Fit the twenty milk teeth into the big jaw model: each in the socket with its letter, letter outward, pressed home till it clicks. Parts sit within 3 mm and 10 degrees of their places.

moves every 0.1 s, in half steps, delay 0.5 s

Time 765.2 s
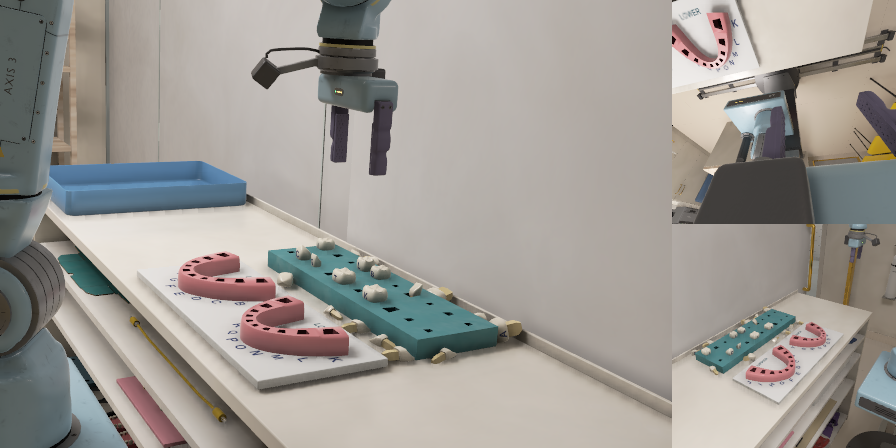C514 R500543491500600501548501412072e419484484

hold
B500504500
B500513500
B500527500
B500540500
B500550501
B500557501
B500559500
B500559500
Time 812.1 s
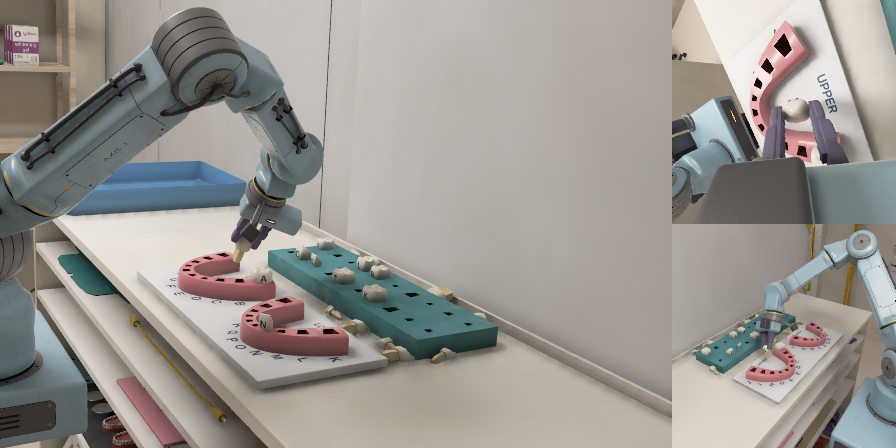C514 R456599609455583534586529542025e455518523

R480506500508476494500
hold
R498502501
R500500500500500500500
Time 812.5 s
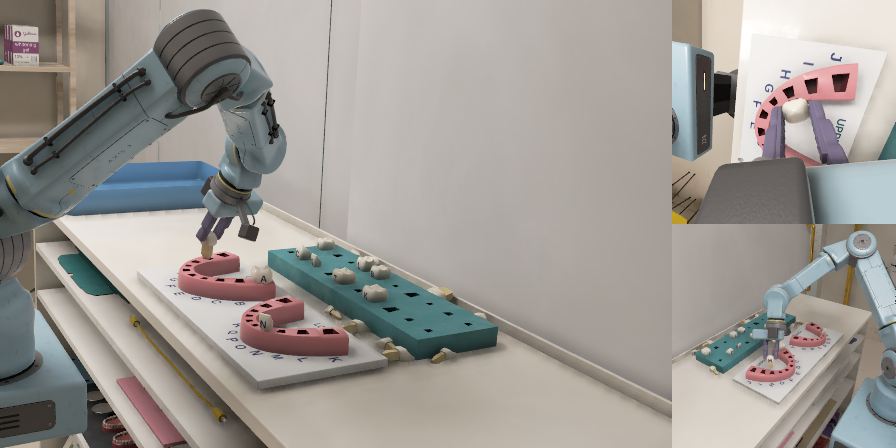C514 R444599610455585526559507580025e456518524

hold
hold
R498506501498508501500
R498512501497514500500
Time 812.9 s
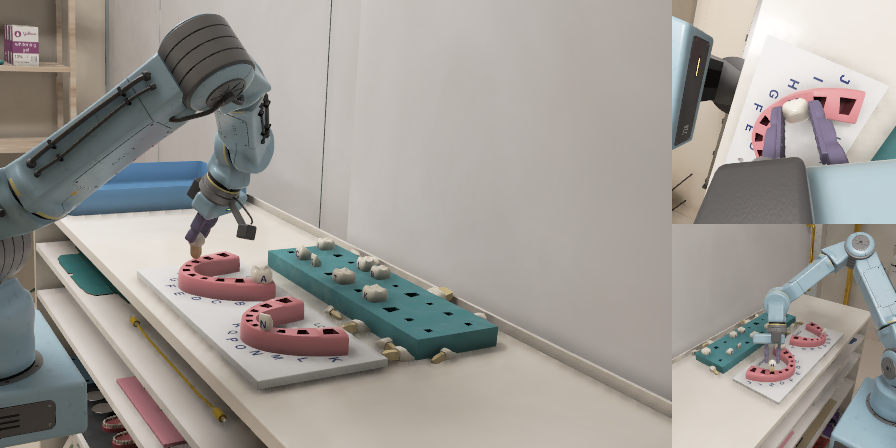C514 R440600610455586523546501589025e457520525

R498516501497510500500
R500516500
R500520500500502500500
R500522500
R498522501
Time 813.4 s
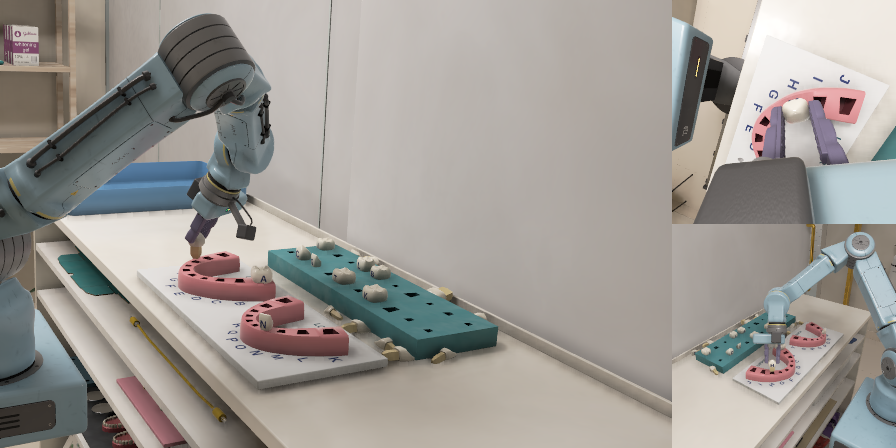C514 R440601610455586524550501587025e457519525

R498522501
R497520500
R496520501
hold
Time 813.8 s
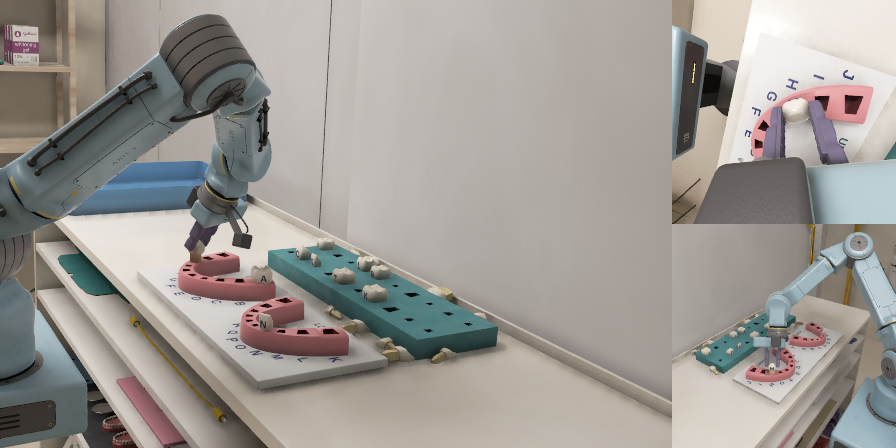C514 R440605610456586525553502585025e458520526

hold
R497512500
R498504501
R500500500
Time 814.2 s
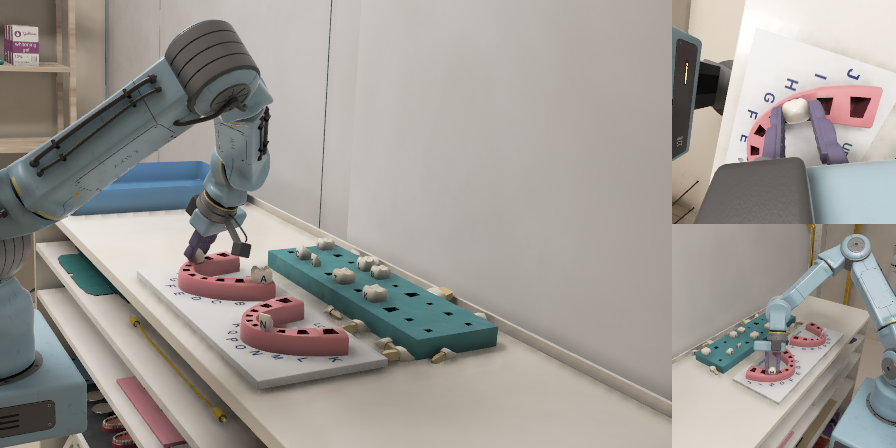C514 R440608610457586526553501585025e459522527

R500496500
R500494500
hold
hold
